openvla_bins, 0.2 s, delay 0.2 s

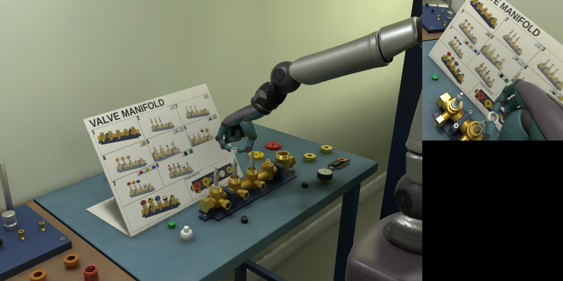R 60 33 1185, -5 96 27, -91 -16 39, 7, tips 18 31 107, 18 61 108, 6 45 63, -10 42 56, -22 42 51. Base. Camera 632, -1 -92 -38

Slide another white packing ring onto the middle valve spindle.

128 128 128 128 128 128 0 128 128 128 128 128 128 128 128 128 128 128 128 128 128 128 128 128 128
